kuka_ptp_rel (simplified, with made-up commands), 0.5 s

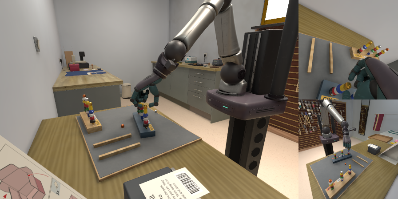R joints -4 22 16 106 -54 33 77, 555 104 119, -1 0 -100, 95 -30 -1, 12, tips 17 28 107, 18 66 108, 6 43 74, -10 40 66, -21 39 59. Torso joints 659. Base. Camera 703 667 334, -27 -92 -30, -96 29 -2

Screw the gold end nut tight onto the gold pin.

PTP_REL {A1 36.86, A2 10.80, A3 35.78, A4 -1.67, A5 17.70, A6 -5.43, A7 -60.52}
GRIP(12.2)
